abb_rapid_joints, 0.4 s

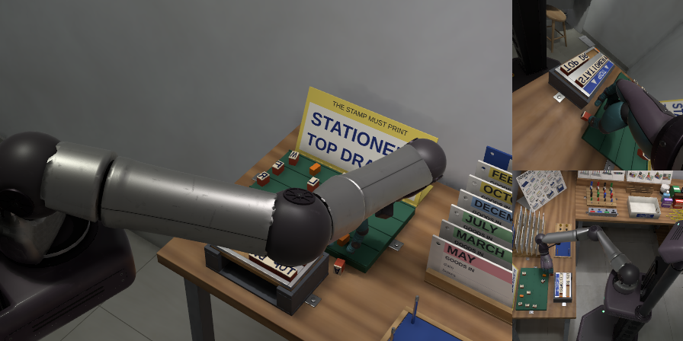R joints 49 97 73 58 -54 91 -109, 527 -125 53, -13 -6 -99, -43 90 0, 13, tips 15 27 125, 15 66 125, 6 44 74, -10 40 66, -21 39 59. Torso joints 816. Base. Camera -167 -778 1087, 46 59 -67, 77 -63 -3
MoveAbsJ [49.2,97.4,72.7,57.9,-53.9,90.6,-109.1], vmax, fine, tool0;
g_MoveTo 13.0;
Set_thumb [14.7,27.2,124.6];
Set_index [15.4,66.5,125.2];
Set_middle [5.9,43.9,74.5];
Set_ring [-9.8,40.1,65.8];
Set_little [-21.1,39.0,59.3];
Set_torso [816.1];
Set_base [0.0,0.0,0.0];

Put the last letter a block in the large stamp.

MoveAbsJ [48.6,98.4,71.9,56.5,-54.2,89.6,-109.7], vmax, fine, tool0;
g_MoveTo 12.8;
Set_index [15.1,67.1,125.8];
Set_middle [5.9,43.8,73.6];
Set_ring [-9.9,40.1,65.4];
Set_little [-21.0,39.1,58.9];
Set_base [0.0,0.1,0.0];
